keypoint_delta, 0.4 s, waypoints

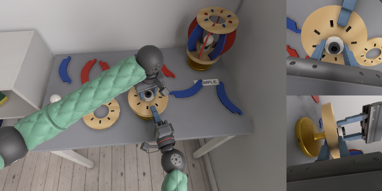R 41 610 285, -32 0 95, 0 -100 0, 22. L 21 583 345, 1 100 -1, -93 0 -38, 46. Base. Camera 697, 0 86 51, 100 0 0

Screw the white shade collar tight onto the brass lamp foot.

R499500500501481500501525501 L499500500507500554494499447 B500500500
